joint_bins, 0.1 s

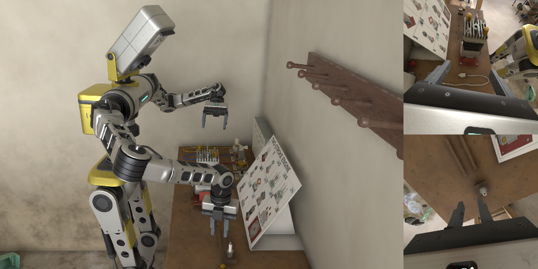R joints 80 57 -103 94 -97 69 -46, 445 -309 109, 0 0 -100, 100 -10 0, 31. L joints 4 55 9 107 -72 97 -68, 353 281 251, -1 -77 -64, -100 0 0, 90. Torso joints 483. Base. Camera 522 -1214 830, -14 91 -38, 99 15 1

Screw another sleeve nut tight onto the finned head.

124 128 128 116 132 124 99 72 128 128 128 128 128 128 128 209 128 128 128 128
